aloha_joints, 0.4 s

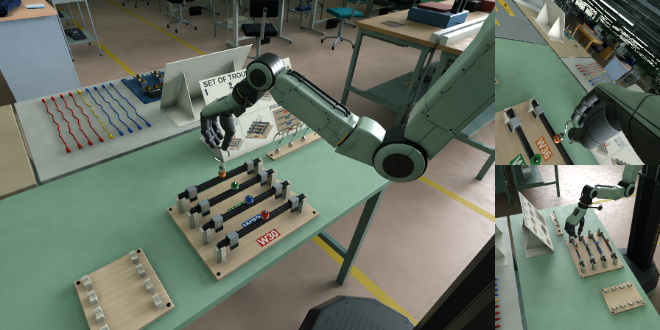R joints -6 11 104 -1 -78 1, 638 80 208, 0 0 -100, 100 9 0, 14, tips 20 39 149, 27 73 150, 5 72 150, -16 73 145. Torso joints 827. Base. Camera 177 621 709, 43 -64 -63, -82 -57 2
[-0.112, 0.192, 1.811, -0.013, -1.361, 0.018, 0.12, 0.020, 0.039, 0.149, 0.027, 0.073, 0.150, 0.005, 0.072, 0.150, -0.016, 0.073, 0.145, 0.827, 0.000, 0.000, 0.000]

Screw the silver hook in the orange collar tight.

[0.027, 0.257, 1.718, 0.388, -1.452, -0.601, 0.12, 0.020, 0.040, 0.149, 0.027, 0.073, 0.150, 0.005, 0.072, 0.149, -0.016, 0.074, 0.145, 0.827, 0.000, 0.000, 0.000]
